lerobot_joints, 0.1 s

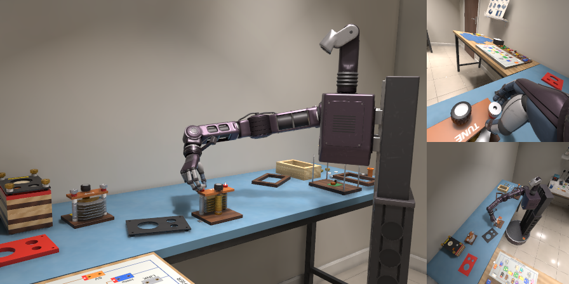R joints 77 -9 -84 36 119 -75 -44, 486 173 111, -42 1 -91, 2 100 0, 35, tips 12 16 104, 21 63 105, 5 63 105, -8 34 55, -18 32 50. Torso joints 650. Base. Camera -47 1334 455, 38 -91 -15, -92 -39 1
{"j1.pos": 77.5, "j2.pos": -8.5, "j3.pos": -83.9, "j4.pos": 36.4, "j5.pos": 119.4, "j6.pos": -74.6, "j7.pos": -43.7, "grip.pos": 43, "thumb_x.pos": 12.0, "thumb_y.pos": 15.7, "thumb_z.pos": 104.4, "index_x.pos": 20.6, "index_y.pos": 63.1, "index_z.pos": 105.2, "middle_x.pos": 5.3, "middle_y.pos": 62.8, "middle_z.pos": 105.0, "ring_x.pos": -8.1, "ring_y.pos": 33.6, "ring_z.pos": 55.3, "little_x.pos": -18.0, "little_y.pos": 32.5, "little_z.pos": 50.3, "t1.pos": 650.2, "forward.pos": 0.0, "left.pos": 0.0, "turn_left.pos": 0.0}

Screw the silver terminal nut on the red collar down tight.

{"j1.pos": 77.4, "j2.pos": -8.6, "j3.pos": -83.9, "j4.pos": 36.2, "j5.pos": 119.4, "j6.pos": -74.6, "j7.pos": -43.8, "grip.pos": 36, "thumb_x.pos": 13.0, "thumb_y.pos": 20.7, "thumb_z.pos": 104.4, "index_x.pos": 19.6, "index_y.pos": 58.1, "index_z.pos": 105.2, "middle_x.pos": 5.3, "middle_y.pos": 57.8, "middle_z.pos": 105.0, "ring_x.pos": -8.1, "ring_y.pos": 33.6, "ring_z.pos": 55.3, "little_x.pos": -17.9, "little_y.pos": 32.3, "little_z.pos": 50.3, "t1.pos": 650.2, "forward.pos": 0.0, "left.pos": 0.1, "turn_left.pos": 0.0}
